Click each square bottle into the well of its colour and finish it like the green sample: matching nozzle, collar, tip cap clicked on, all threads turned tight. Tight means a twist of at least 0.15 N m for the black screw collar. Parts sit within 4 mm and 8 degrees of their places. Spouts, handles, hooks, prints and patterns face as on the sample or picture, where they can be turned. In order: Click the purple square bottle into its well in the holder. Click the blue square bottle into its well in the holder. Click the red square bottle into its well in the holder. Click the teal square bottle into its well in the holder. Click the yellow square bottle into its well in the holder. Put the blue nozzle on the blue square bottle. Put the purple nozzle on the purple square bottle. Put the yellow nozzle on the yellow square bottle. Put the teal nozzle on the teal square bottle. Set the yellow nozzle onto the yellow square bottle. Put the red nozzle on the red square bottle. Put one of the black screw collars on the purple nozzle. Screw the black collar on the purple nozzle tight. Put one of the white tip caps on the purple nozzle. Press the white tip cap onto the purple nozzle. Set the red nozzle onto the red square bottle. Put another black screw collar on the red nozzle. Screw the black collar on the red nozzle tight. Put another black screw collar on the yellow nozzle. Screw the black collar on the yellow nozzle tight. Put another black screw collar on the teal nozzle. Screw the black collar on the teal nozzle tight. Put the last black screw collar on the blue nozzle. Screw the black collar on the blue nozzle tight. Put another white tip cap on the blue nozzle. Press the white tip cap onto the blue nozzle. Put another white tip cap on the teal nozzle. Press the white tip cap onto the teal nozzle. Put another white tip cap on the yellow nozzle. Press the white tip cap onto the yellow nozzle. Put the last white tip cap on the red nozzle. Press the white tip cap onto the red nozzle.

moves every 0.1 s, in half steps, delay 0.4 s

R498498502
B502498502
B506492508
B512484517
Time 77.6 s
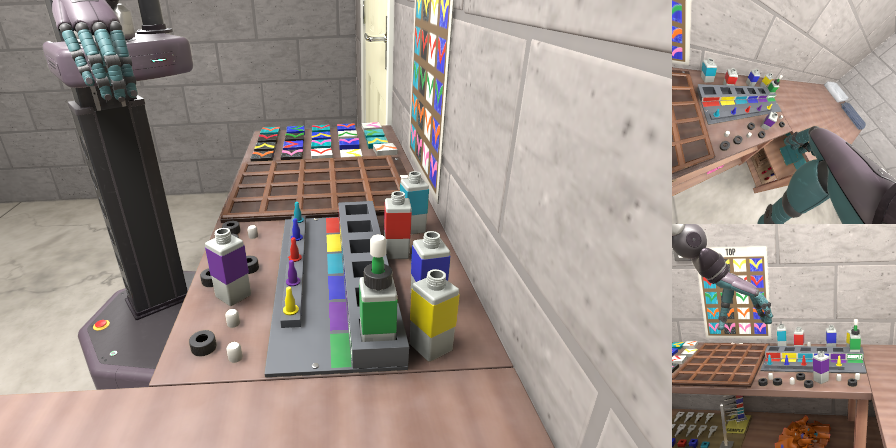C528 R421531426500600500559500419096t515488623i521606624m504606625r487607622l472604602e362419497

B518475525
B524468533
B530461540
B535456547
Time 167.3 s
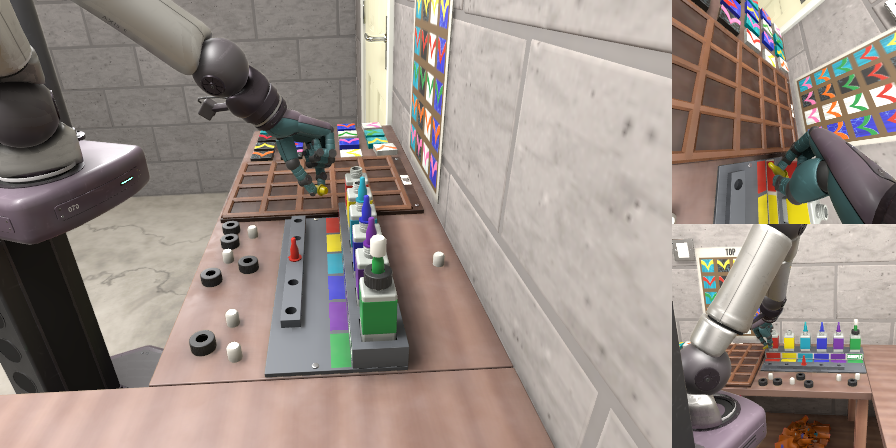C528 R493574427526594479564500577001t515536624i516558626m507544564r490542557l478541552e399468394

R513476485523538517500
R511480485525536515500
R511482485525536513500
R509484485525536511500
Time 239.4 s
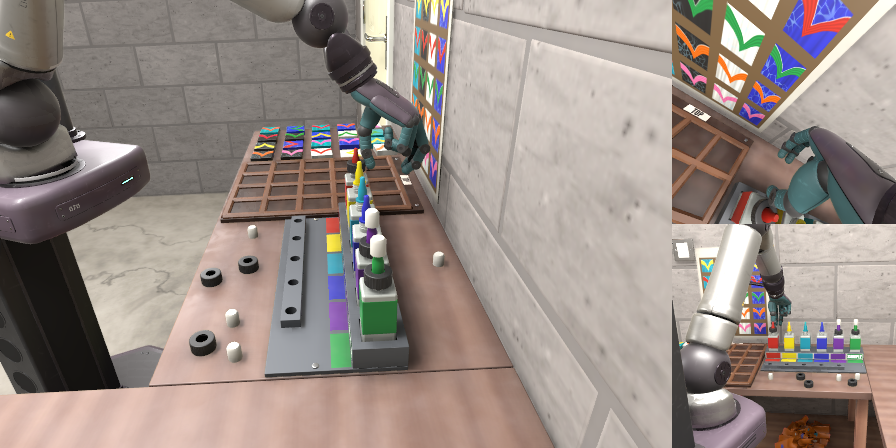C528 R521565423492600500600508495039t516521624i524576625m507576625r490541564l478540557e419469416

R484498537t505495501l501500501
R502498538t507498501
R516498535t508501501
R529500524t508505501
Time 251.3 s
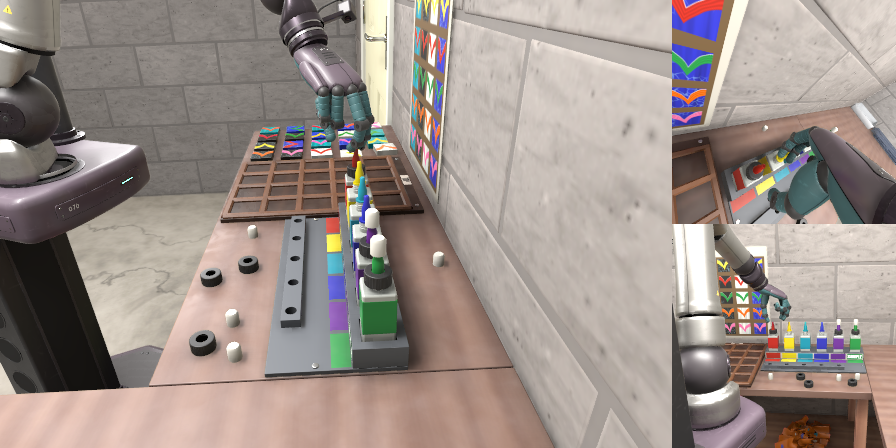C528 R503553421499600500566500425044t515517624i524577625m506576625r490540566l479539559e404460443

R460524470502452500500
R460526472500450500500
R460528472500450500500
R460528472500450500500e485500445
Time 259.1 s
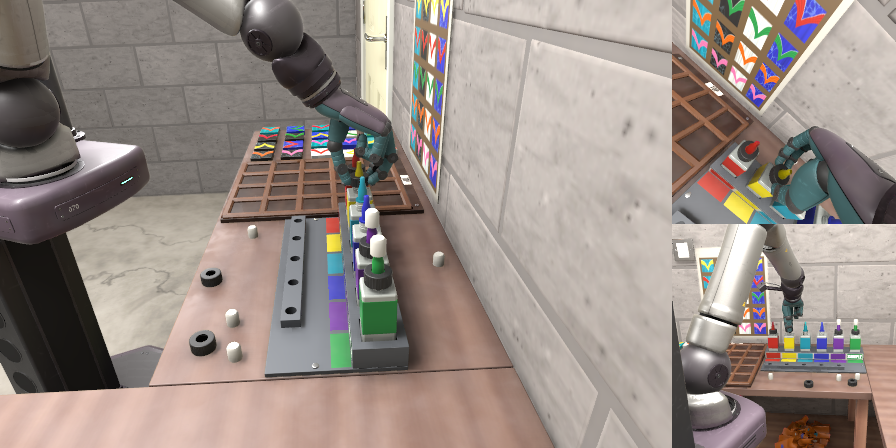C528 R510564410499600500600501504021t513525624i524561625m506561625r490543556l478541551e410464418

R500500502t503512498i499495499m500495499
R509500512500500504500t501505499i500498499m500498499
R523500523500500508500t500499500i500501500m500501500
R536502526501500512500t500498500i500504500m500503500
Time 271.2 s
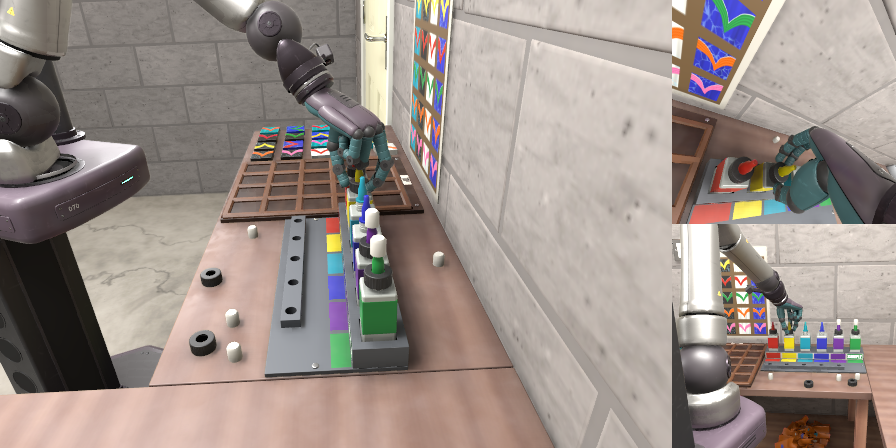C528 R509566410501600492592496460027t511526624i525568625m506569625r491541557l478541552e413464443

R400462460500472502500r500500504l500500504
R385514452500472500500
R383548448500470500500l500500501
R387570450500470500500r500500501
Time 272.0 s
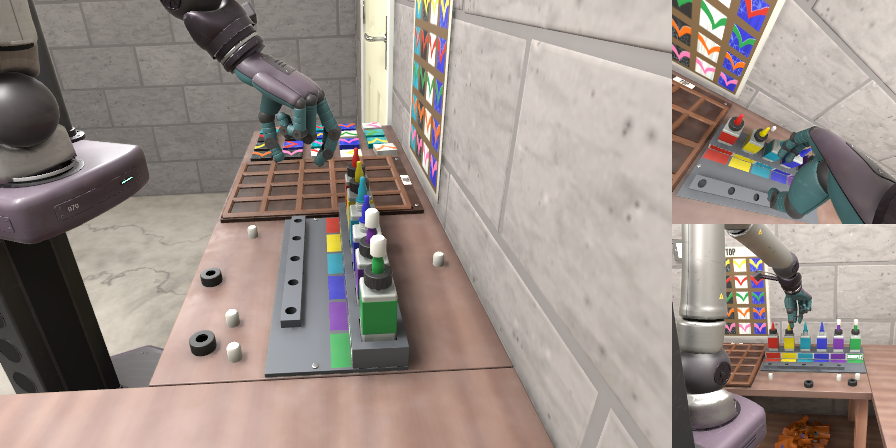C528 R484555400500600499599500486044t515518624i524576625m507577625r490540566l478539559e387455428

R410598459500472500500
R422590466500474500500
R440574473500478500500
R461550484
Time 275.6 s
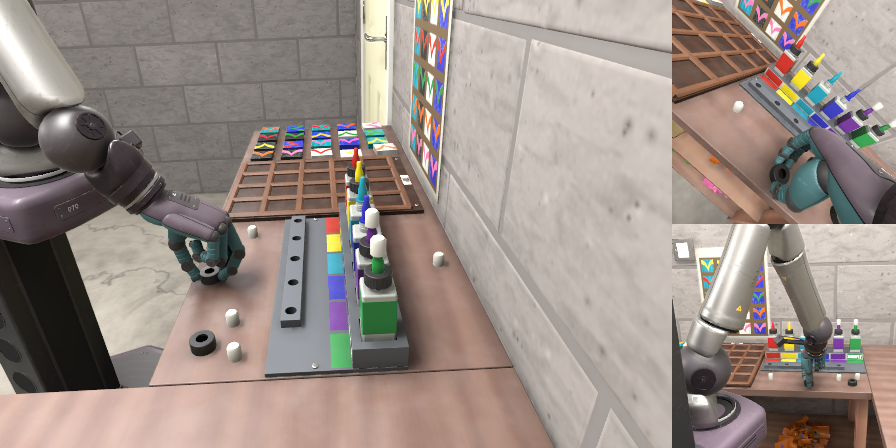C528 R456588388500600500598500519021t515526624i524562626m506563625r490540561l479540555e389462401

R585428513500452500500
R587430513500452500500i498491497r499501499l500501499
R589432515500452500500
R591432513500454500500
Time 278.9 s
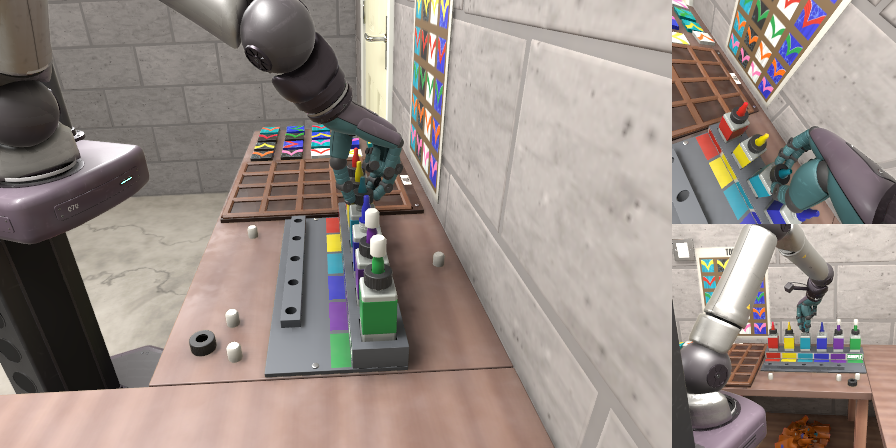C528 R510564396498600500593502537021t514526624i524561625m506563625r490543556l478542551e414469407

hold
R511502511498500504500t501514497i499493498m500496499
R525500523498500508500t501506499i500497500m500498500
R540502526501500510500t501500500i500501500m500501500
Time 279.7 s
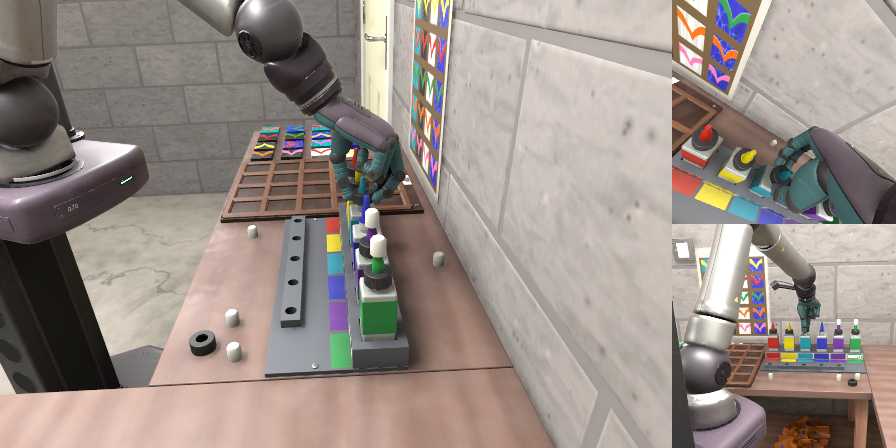C528 R511564396497600500600503495022t512523625i523559625m506562625r490543556l478542551e415466421

R522498465r500499504l500499504
R504498460m500503501r500497504l501499506
R488498461t494497500r500498504
R472500471t493495500l501499503e490496493
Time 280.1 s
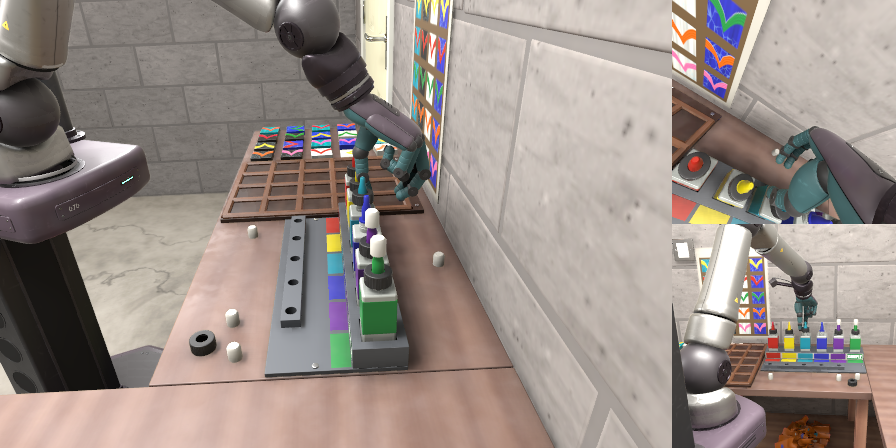C528 R521565399492600501600508495039t517517624i523571625m506571625r490543557l478541552e424471422

R461502484t494493501
R458502500t496490501r500500502l500500501
R461500514t500490501l500500501
R473500528t503492501
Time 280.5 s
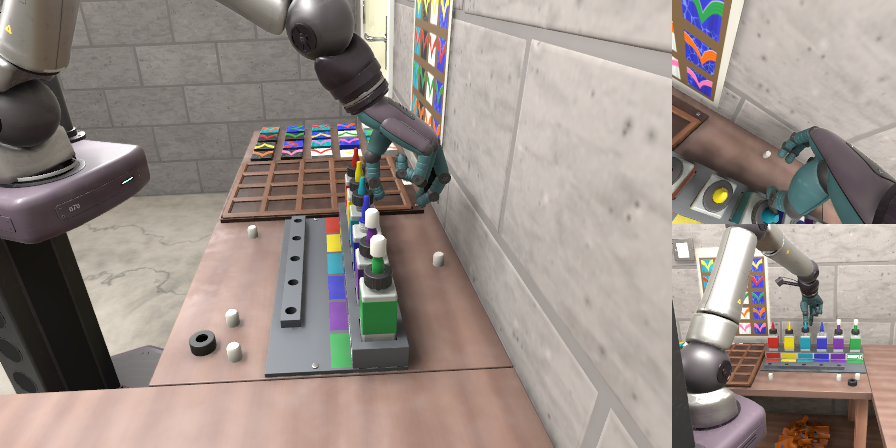C528 R522565393493600500600507495040t516521623i523576625m506576625r490539563l479540558e424471419

R486500537t505495501r500501501
R502500538t506499501
R516500533t507503501
R527498523t506506500
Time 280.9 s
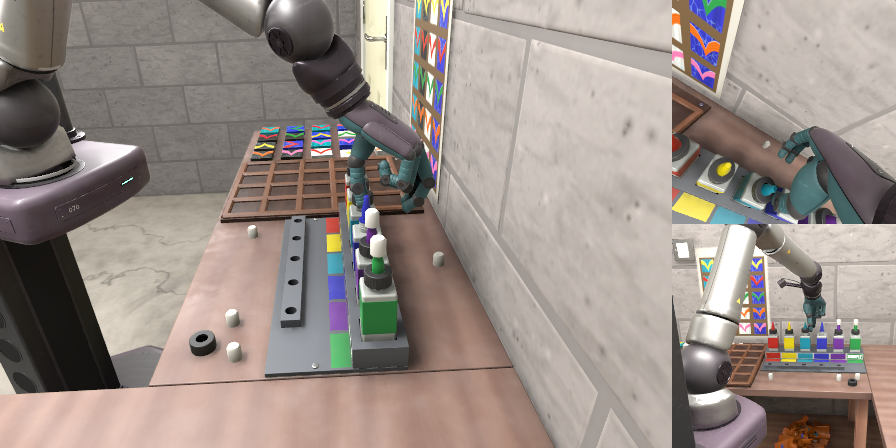C528 R517565392493600500600507495046t508515624i523576625m506576626r490539565l479539559e421469420

R535498510t505508500
R534498494t502510499
R529500480t500508499
R516500471t498505499
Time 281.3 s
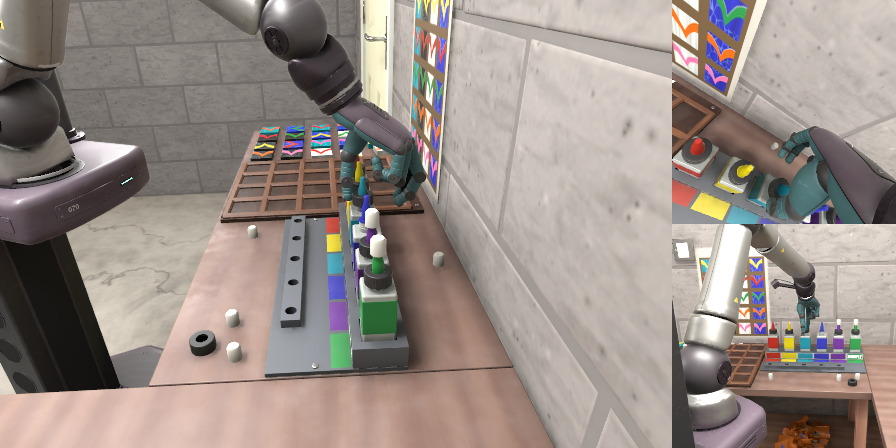C528 R516565398492600500600508495055t514506625i523576625m506576626r490540566l479539560e421469423

R504500464
R488498465t497501500
R476500469t496498501
R465500482
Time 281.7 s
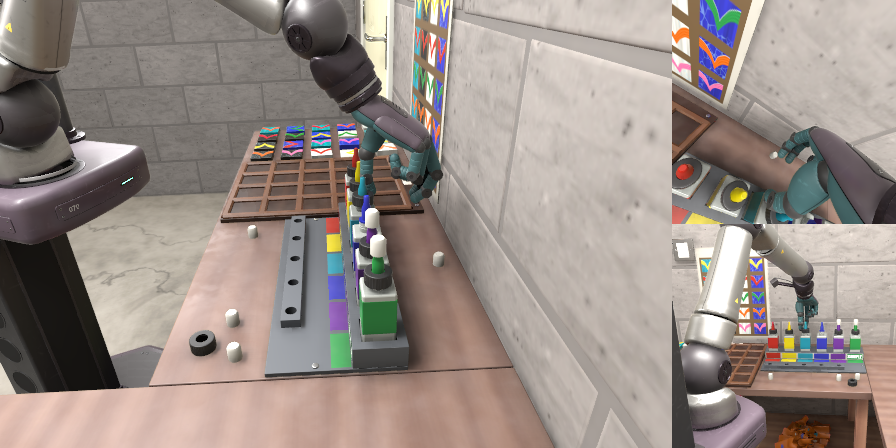C528 R522565398492600500600508495045t519516624i523576625m506576626r490540566l479539560e424471423

R460502494t497493501
R461502510t498491501
R465502526t501488501
R480500537t504489501
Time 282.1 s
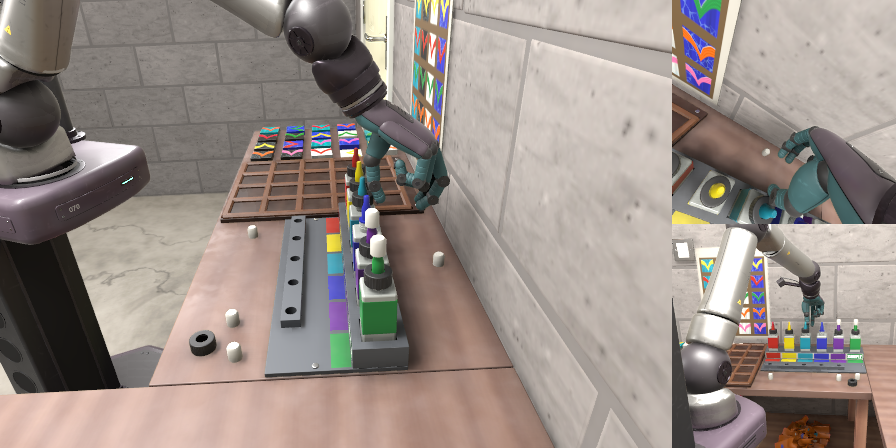C528 R522565393493600500600507495039t517522624i523576625m506576626r490540566l479539560e424472420

R494500544t507492501
R512500539t508498500
R524500531t508503500
R533498516t506506500
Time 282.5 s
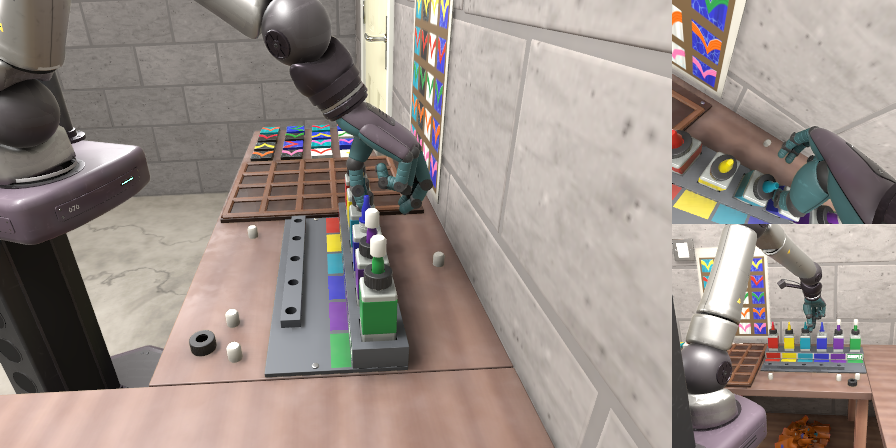C528 R516566392493600500600507495043t509518624i523576625m506576626r490540566l479539560e420469420

R534498500t502507500
R531498484t500507500
R523500473t498504500
R508500465t496503500
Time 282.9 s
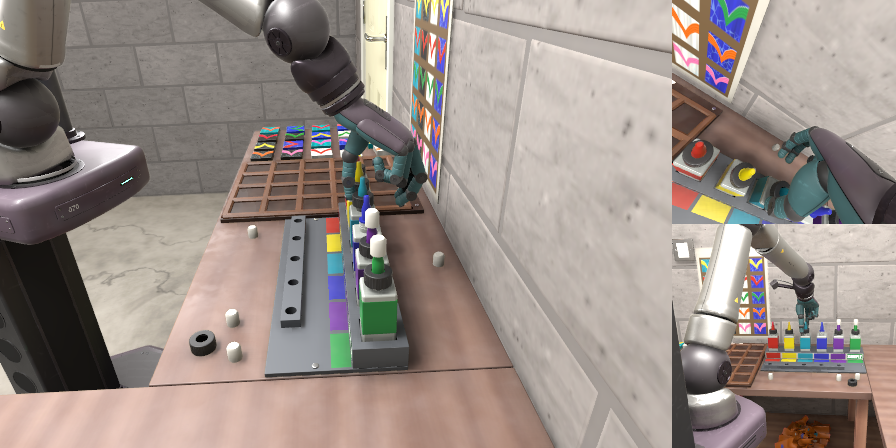C528 R517566398493600500600507495053t516507624i523576625m506576626r490540566l479539560e420469423

R494500464
R478500467t495500500
R466500474t494497500
R459500488
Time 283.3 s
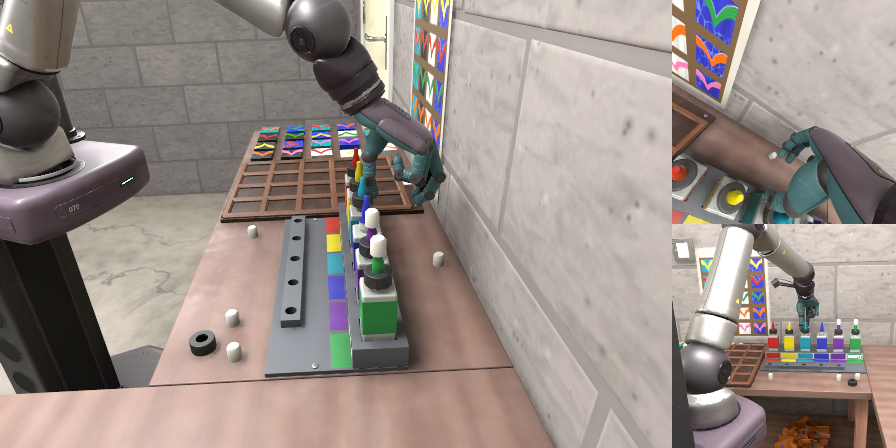C528 R523566397492600500600508495045t519516625i523576625m506576626r490540566l479539560e425472422

R458502504t497491500
R465502522t500490500
R470500532500500498500t502490501
R466496530493500486500t505493501
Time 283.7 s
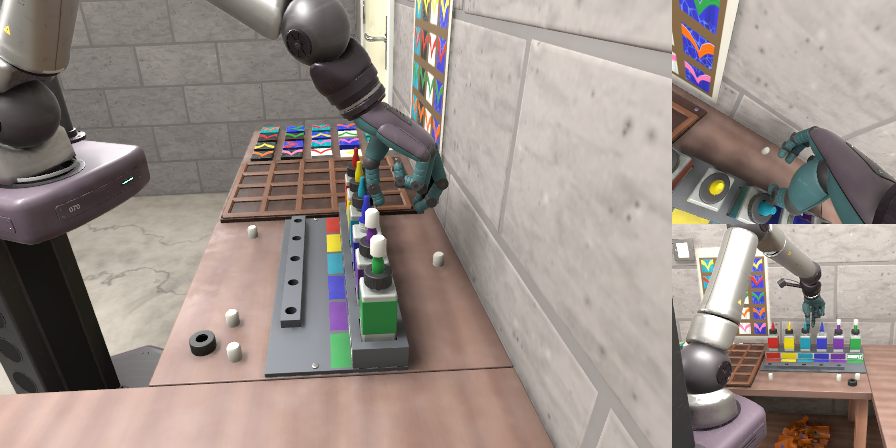C528 R520566391493600500600507495038t514523624i523576625m506576626r490540566l479539560e423471419

R457494522489500477500t507497501
R461494510489500479500t507500500
Rt502505500
Rt500506500
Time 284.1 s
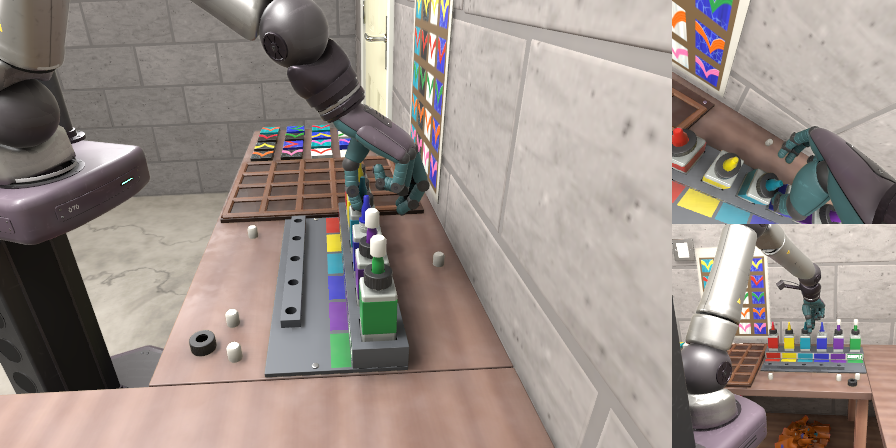C528 R515566394493600500600507495049t508512624i523576625m506576626r490540566l479539560e418468420

hold
hold
hold
Rt500501500
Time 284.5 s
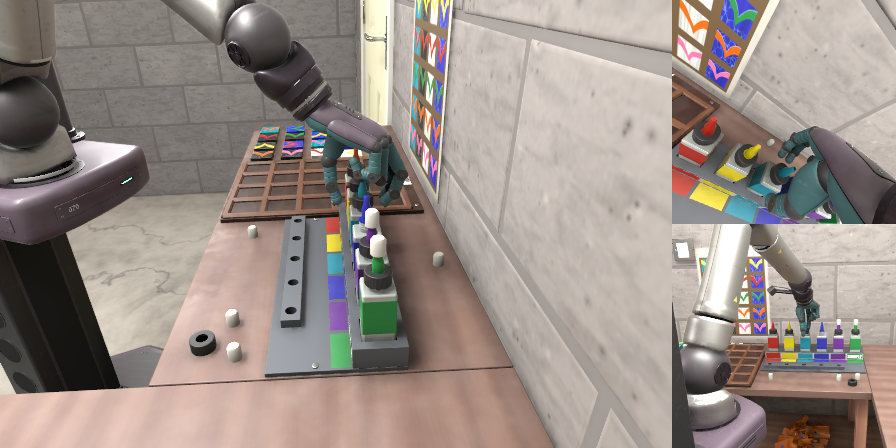C528 R510565396504600494600496495048t516513624i523576625m506576626r490540566l479539560e412464420

hold
R496498498
hold
hold
R498498500
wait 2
R523500511502500506500
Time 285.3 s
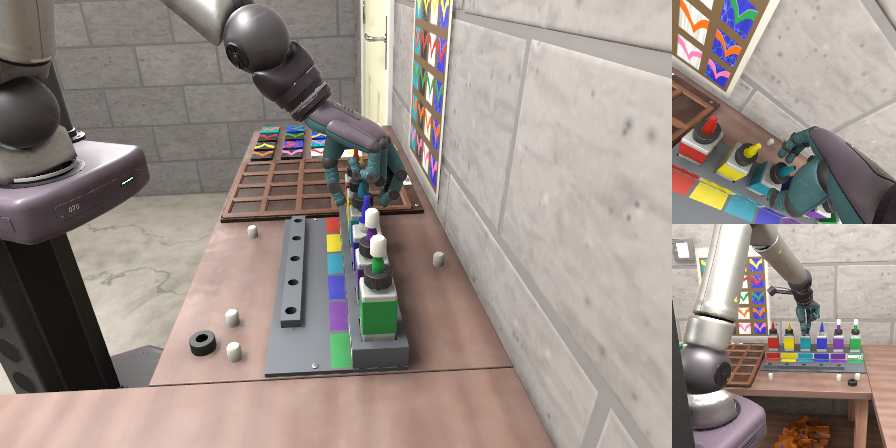C528 R510566395504600494600496495044t515517625i523576625m506576626r490540566l479539560e412464420

R543500520505500512500
R555502525509500518500
R549504517509500518500
R542502504507500512500
R535500490t499507499
R527498476t498507499
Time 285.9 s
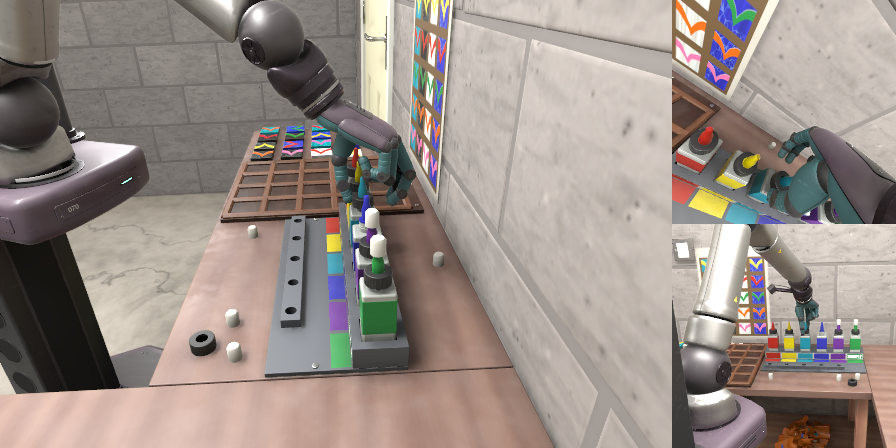C528 R514566398499600496600500495046t515514625i523576625m506576626r490540566l479539560e415466422

R516498467t497506499
R504498464t497503500
R490500465
R478498473t498498500
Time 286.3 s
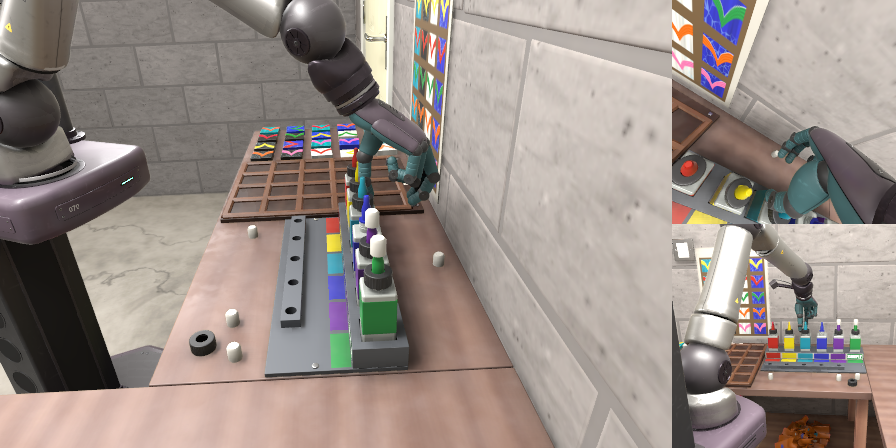C528 R521566399492600500600508495044t517517624i523576625m506576626r490540566l479539560e423471423

R469498480t499497500
R464500494t500495501
R462500506t501493501e480484509
R467502522t503492501
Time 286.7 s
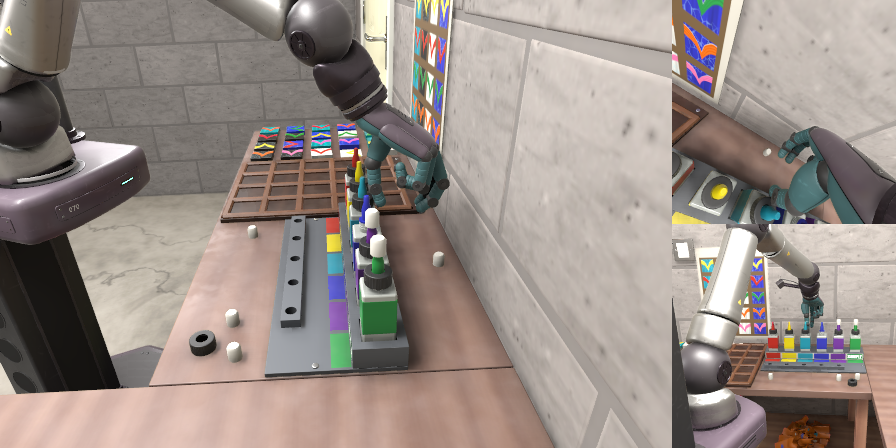C528 R522566393492600500600508495038t515522624i523576625m506576626r490540566l479539560e425472420

R472500532500500498500t504492501
R466498530493500488500t507493501
R457494522489500477500t509498501
R463494510489500479500t508501500
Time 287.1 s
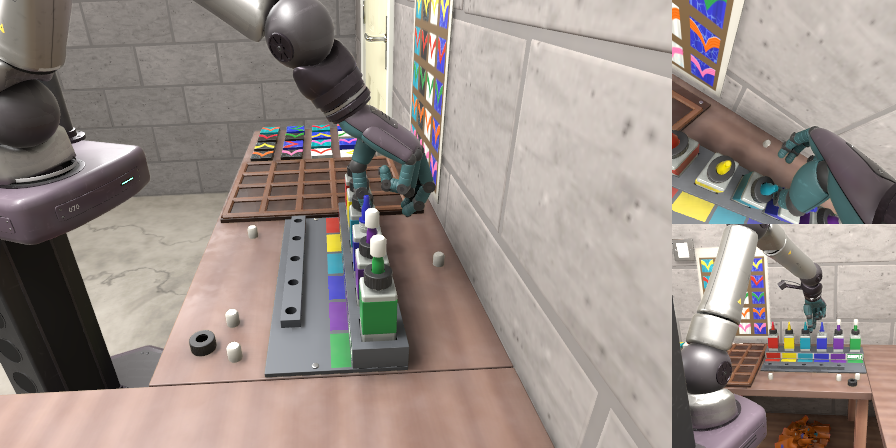C528 R516566392493600500600507495041t510520624i523576625m506576626r490540566l479539560e421469420

Rt501503500
R494498498498500496500t498504500
R498500500
hold
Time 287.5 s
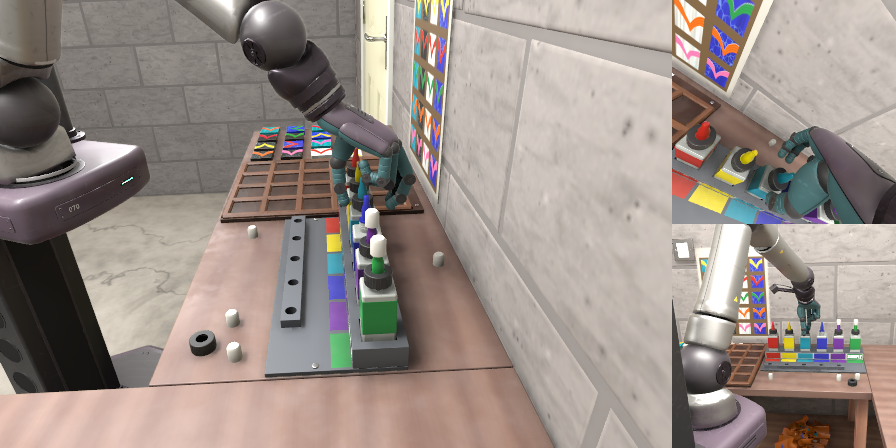C528 R511566396501600496600499495048t517513625i523576625m506576626r490540566l479539560e416466421

R496498500500498500500t499505500i500496501m500495500
R498498500498488498500t499506500
R498498500498476496500i500495500m500494500
R496498498498468494500t500505500i500493500m500494500
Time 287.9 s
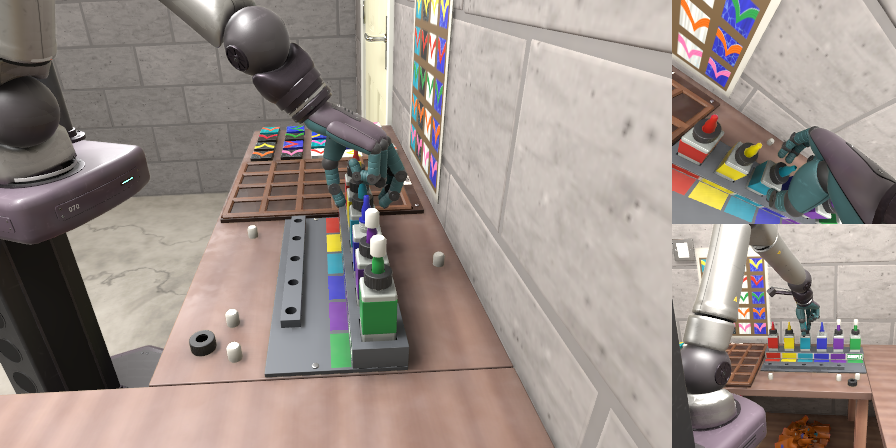C528 R510566395504600494600496495044t516517625i523576625m506576626r490540566l479539560e412464421

R496498498498466494500t500505500i500493500m500494500
R496498498498466494500t500506500i500494500m500494500
R496498498498462494500t500506500i500493500m500497500
R496498498500442496500t500501499i500498499
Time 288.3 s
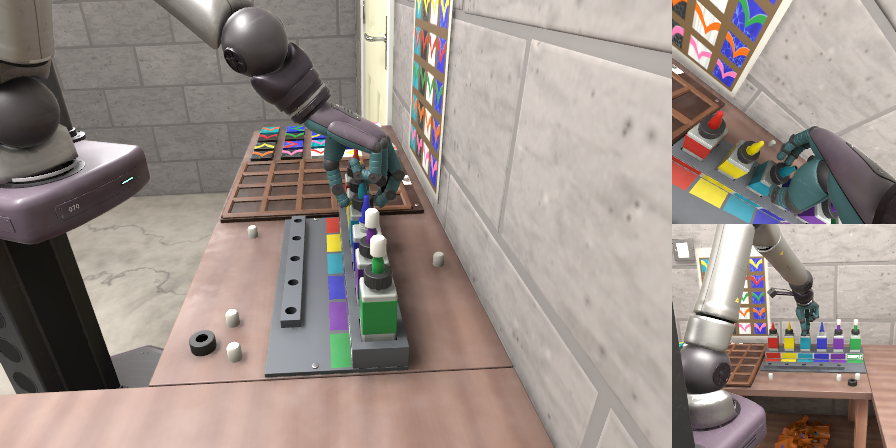C528 R510566396506600493600494506031t515523625i524570626m506569626r490540566l479539560e410465415

R494498496500424498500t500509497i499494498m500495497r500500499l500500499
R496498496502436498500t501517495i499491497m500491496r500500497l500500497
Rt502522493i498488496m500489495l501500497
R496498500500492500500r500500497
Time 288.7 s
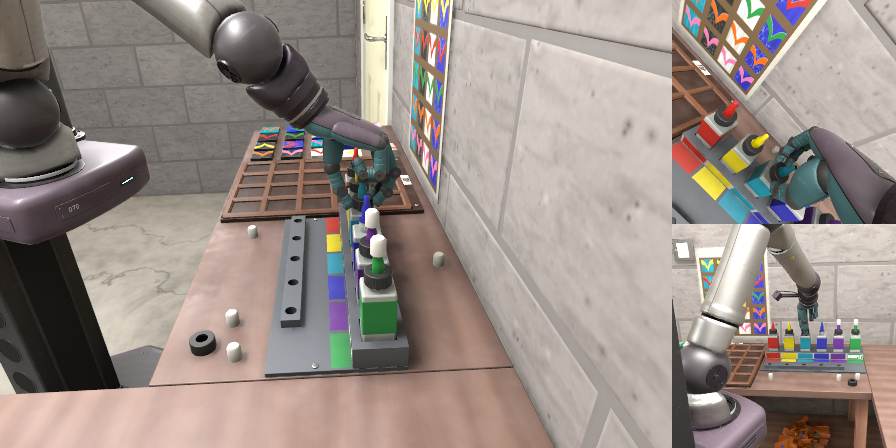C528 R510566395510599493596492525023t515527625i524565626m506566626r490540566l479539560e408466408

R496498500500502500500i498488496m500488495r500500497l501501498
R498496500500508500500r500500497l501500498
R496496500500512500500r500500497l500500498
R496496500500524500500r500500497l500500498
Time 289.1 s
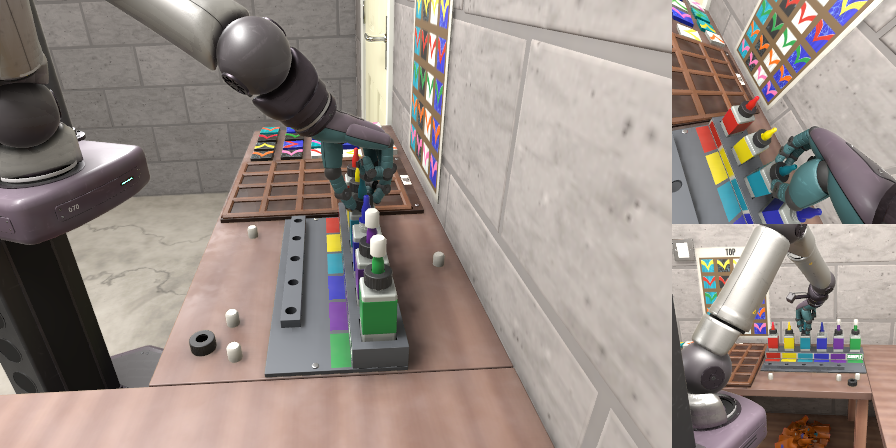C528 R509566395513599497583491555021t515529624i524565626m506565625r490540563l479539557e408471396

R496498500500538500500
R498498502500558500500r500501498l500501498
R498498502500574500500
R498498502500582500500
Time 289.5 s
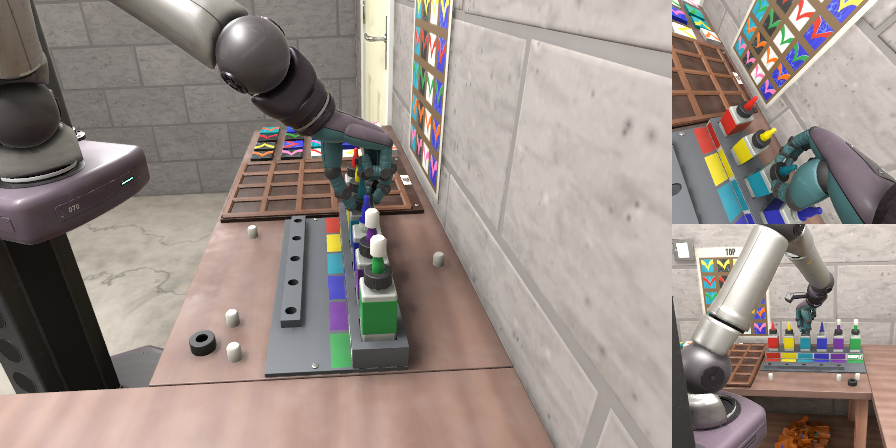C528 R509566395512599496586491551020t514529624i524564625m507565625r490540560l479540554e408471397

R498498502500576498500t504520494r499501498l500501499
R498498502500568498500e527486623
R498500500498560498500
R498500500498558500500r500502499e535508632
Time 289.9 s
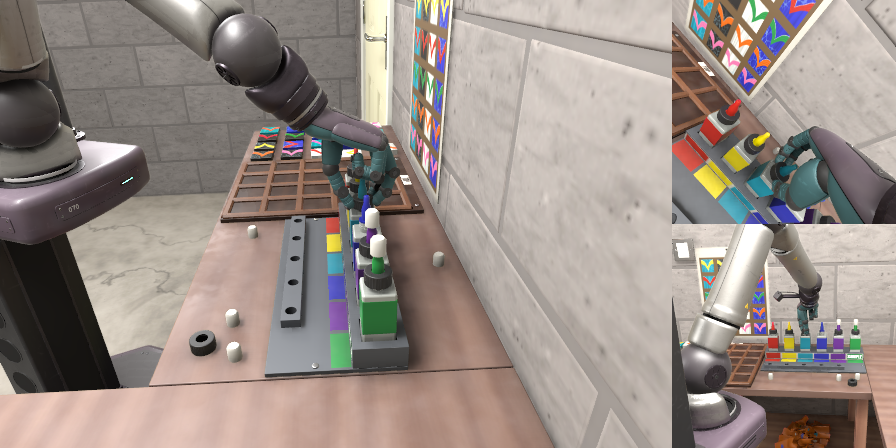C528 R509566395510599493598492519020t514529624i524564625m507565625r491541558l479541552e408466406

R498500500498560500500
R498498500500564500500e540534644
R498498500500566500500e540544638
R498500500498572500500
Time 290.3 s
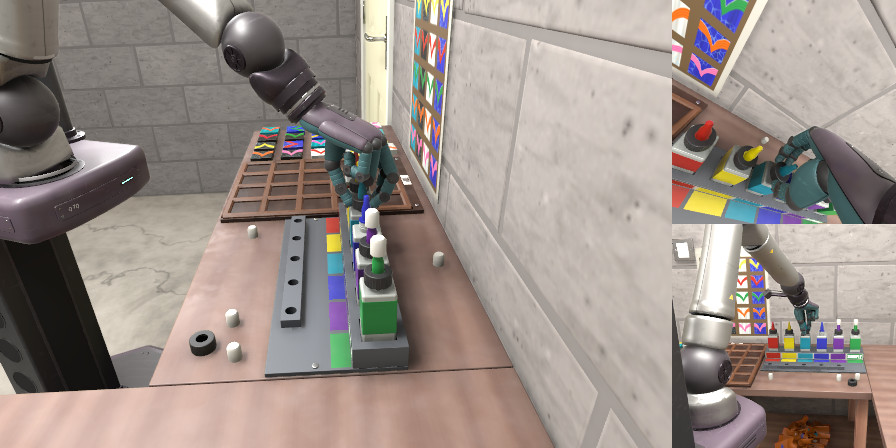C528 R510566396506599489597491476020t514529624i524564625m507565625r490542556l478542551e414464432

R500498498498588500500t505520493
R500498500498606500500
R502496500498618500500
R502498500498610498500
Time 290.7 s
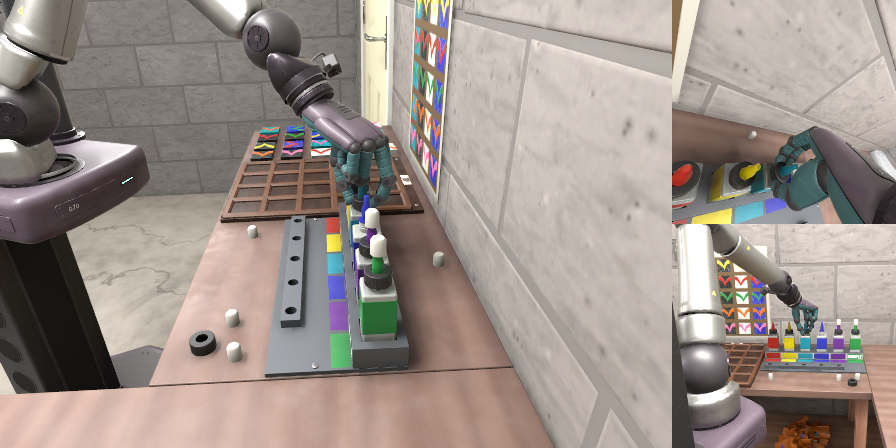C528 R510566396502599488584492446020t515529624i524564625m507565625r490543556l478542551e419468449

R500498500496574498500
R498498500498536500500
hold
hold
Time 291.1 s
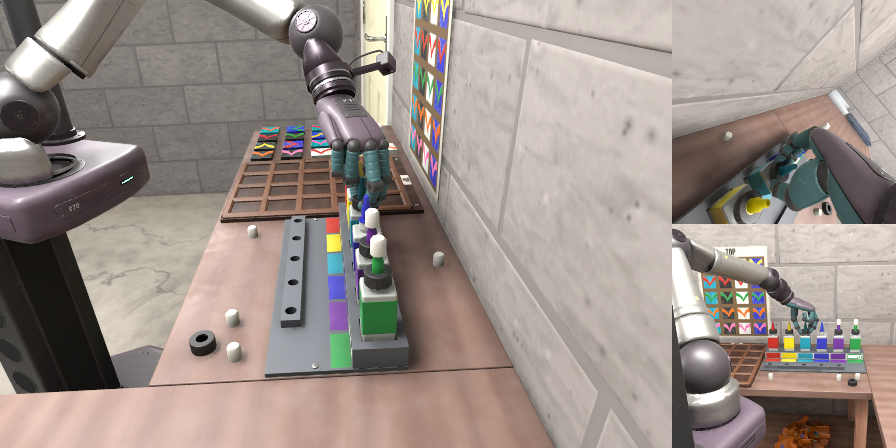C528 R510566396495599489538492408020t517529624i524564625m507565625r490543556l478542551e429485473

hold
R498496500500502500500t502514497i498492498m499493498
R498496500500496500500t500503499i500498499m500498499
R496498500500460500500t500498500i500501500m500501500
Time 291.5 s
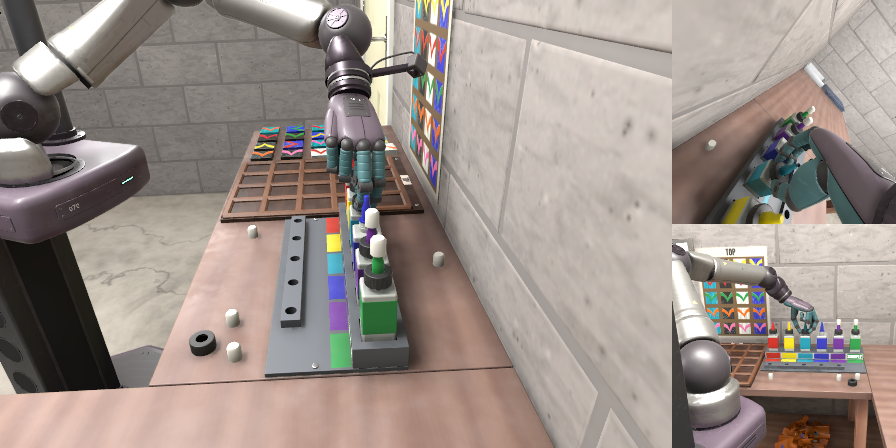C528 R510566396492599490515491402020t516529624i524564625m507565625r490543556l478542551e436496477

R494498500500416500500t501497500i500503500m500503500
R492498498500384500500t501496500i500505500m500505500
R492500498500378498500
R496498500500410498500
R498494502500450496500t499499500r500499502l500498504
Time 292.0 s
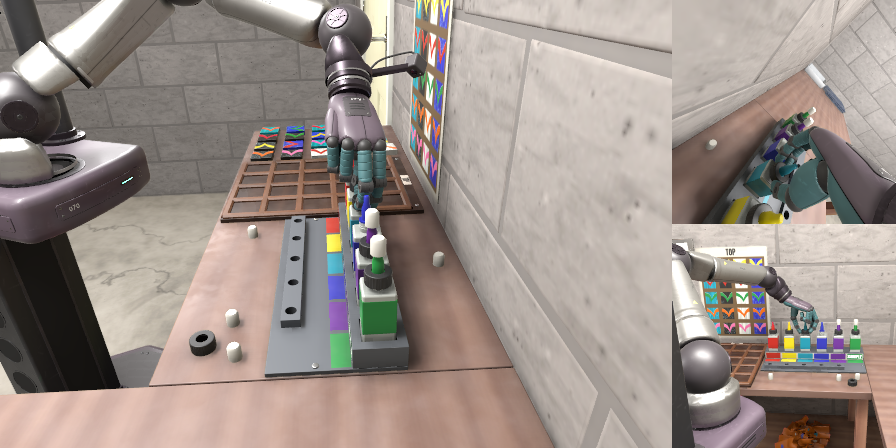C528 R510566396493599489526491404024t515527624i524566625m507567626r490543556l478542551e432490475

Ri499501500r500498506l500499503
Rr500499504l501498504
Rr500499506l501499505
Rt500504500i500495500m500495500r500499506l501499505
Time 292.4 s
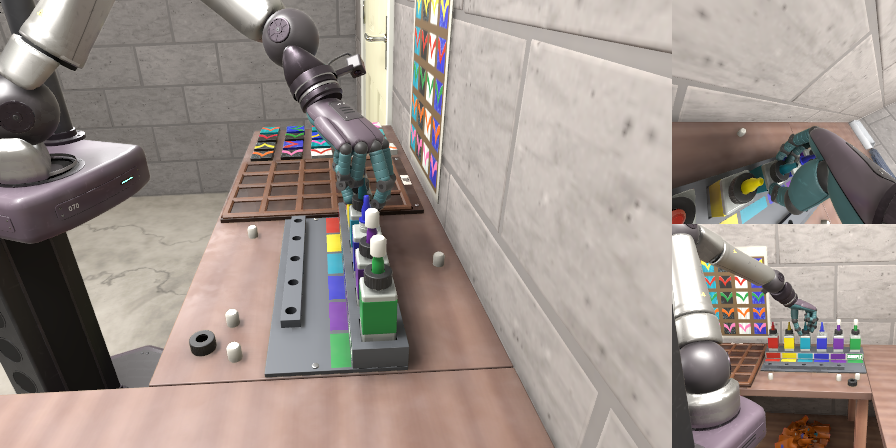C528 R509566395501599487577491437032t516524624i525570625m507571626r490543556l478542551e421472458

R498498496500502500500
R498498496500504500500t500504500i500495500m500494500
Rt500504500i500495500m500499500
R496498498500504500500t500502500i500498500m500498499
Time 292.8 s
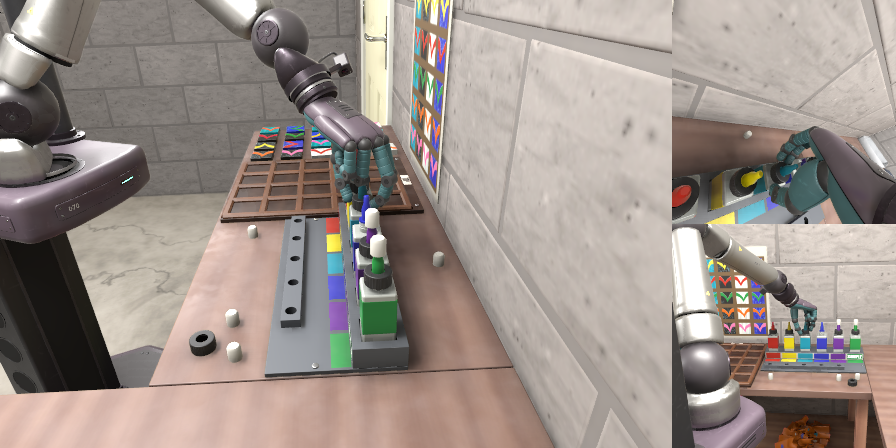C528 R510566396502599487580491441032t515523624i524571625m507571626r490541561l479539556e421471457

R496498498500506500500t501510497i499495498m499494497r500500498l500500498
R496500498500512500500t501518495i498491497m499490496r500500497
R498500498500522500500t501513496i499493497m499492497r500500497l501500497
R498498498500536500500t501514496i499491498m500491497r500500497
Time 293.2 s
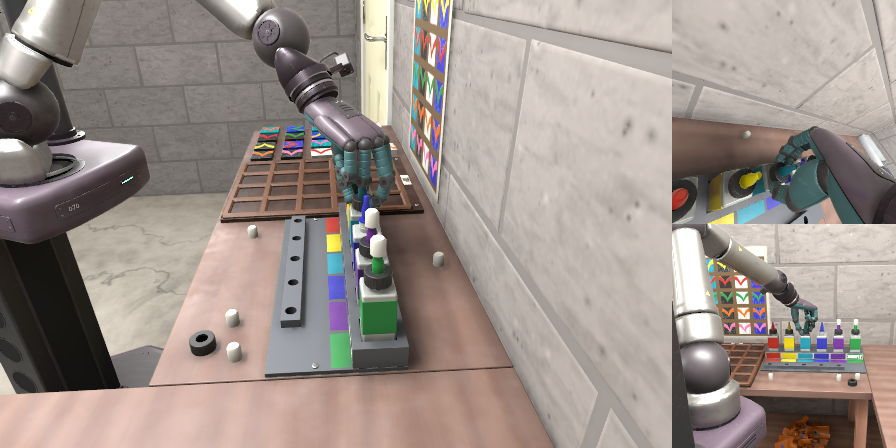C528 R510566396502599487579491439024t515527624i524566626m507567626r490540566l479539560e421471457

R498498498500558500500t502516495r500500497l501501497
R500498498500578500500t503519494i498490497m500490496r500500497
R500498498500592500500t503520494m499489496r500500497l500500498
R500498498498594500500t504519494r500500497l500500498
